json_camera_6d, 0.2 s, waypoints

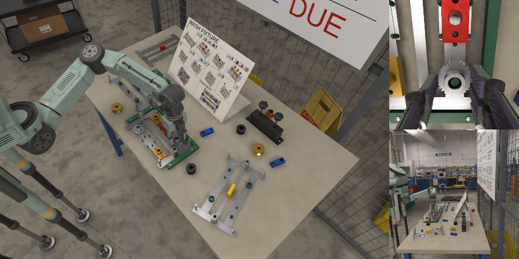R -76 31 1105, 0 58 81, 77 -52 37, 42. Base. Camera 958, 0 -58 -81
{"arm": {"position": [-0.076, 0.031, 1.105], "rotation": [-0.640, -0.622, 0.450, 0.768, -0.522, 0.370], "gripper": 0.042}, "base": [0.000, 0.000, 0.000]}

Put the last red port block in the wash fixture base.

{"arm": {"position": [-0.077, 0.031, 1.105], "rotation": [-0.638, -0.626, 0.449, 0.770, -0.520, 0.369], "gripper": 0.052}, "base": [0.000, 0.000, 0.000]}
